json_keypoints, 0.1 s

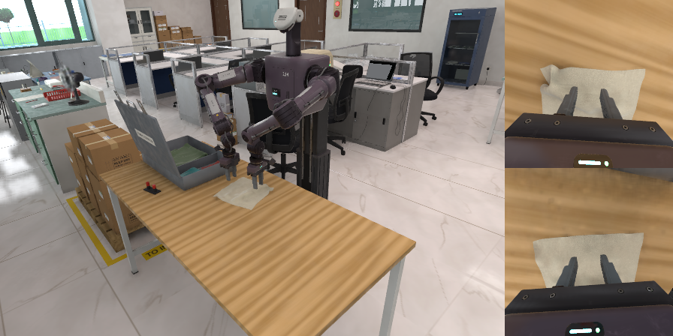R 370 -152 871, -1 0 -100, -97 -25 1, 40. L 327 17 870, -1 0 -100, 97 25 -1, 40. Base. Camera 1232 1124 1674, -56 -70 -44, -77 64 -5
{"right": {"points": [370.6, -151.6, 990.5, 398.9, -144.2, 870.4, 340.8, -158.9, 870.7]}, "left": {"points": [327.8, 16.5, 990.2, 355.4, 24.0, 869.9, 297.6, 9.3, 870.5]}, "base": [0.0, 0.0, 0.000]}

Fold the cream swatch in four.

{"right": {"points": [367.2, -147.1, 956.8, 396.6, -140.2, 836.8, 338.4, -154.0, 836.7]}, "left": {"points": [324.7, 16.1, 956.0, 352.9, 23.0, 835.8, 295.0, 8.7, 836.2]}, "base": [0.0, -0.1, 0.000]}
